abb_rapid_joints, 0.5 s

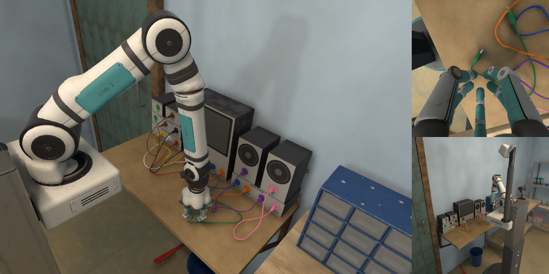R joints 30 44 127 56 9 -18, 410 -163 62, 11 9 -99, 38 -93 -4, 28, tips 0 -23 147, 21 -7 146, 13 18 147, -13 18 147, -21 -7 147. Torso joints 894. Base. Camera -96 -623 853, 63 55 -55, 69 -72 7
MoveAbsJ [30.1,44.5,127.4,56.0,9.4,-17.5], vmax, fine, tool0;
g_MoveTo 27.9;
Set_thumb [0.0,-22.5,146.7];
Set_index [21.2,-7.2,146.4];
Set_middle [12.7,17.5,147.0];
Set_ring [-12.9,17.5,146.9];
Set_little [-20.8,-6.8,146.7];
Set_torso [894.4];
Set_base [0.0,0.0,0.0];

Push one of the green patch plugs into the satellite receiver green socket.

MoveAbsJ [27.9,44.9,127.6,57.1,8.9,-17.0], vmax, fine, tool0;
g_MoveTo 28.1;
Set_thumb [0.0,-22.3,147.0];
Set_index [20.8,-7.2,146.5];
Set_middle [12.9,17.8,147.1];
Set_ring [-13.2,17.8,147.0];
Set_little [-21.1,-6.9,146.9];
Set_base [0.2,0.0,0.0];
